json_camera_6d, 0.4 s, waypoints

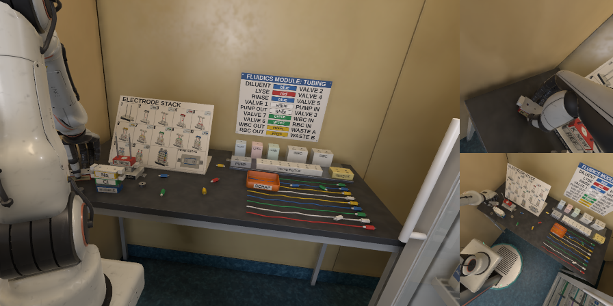R -558 62 907, -11 89 44, -38 -44 81, 35, tips 21 44 178, 31 100 181, 5 100 181, -18 115 173, -39 118 155. Base. Camera 500, 9 -92 -39
{"arm": {"position": [-0.558, 0.062, 0.907], "rotation": [-0.918, 0.078, -0.389, -0.382, -0.444, 0.811], "gripper": 0.035, "thumb": [0.021, 0.044, 0.178], "index": [0.031, 0.100, 0.181], "middle": [0.005, 0.100, 0.181], "ring": [-0.018, 0.115, 0.173], "little": [-0.039, 0.118, 0.155]}, "base": [0.000, 0.000, 0.000]}

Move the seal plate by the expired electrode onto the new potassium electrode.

{"arm": {"position": [-0.526, -0.044, 0.871], "rotation": [-0.944, 0.049, -0.326, -0.312, -0.450, 0.837], "gripper": 0.020, "thumb": [0.021, 0.058, 0.174], "index": [0.030, 0.092, 0.180], "middle": [0.006, 0.092, 0.179], "ring": [-0.018, 0.115, 0.173], "little": [-0.039, 0.119, 0.155]}, "base": [0.000, 0.000, 0.000]}
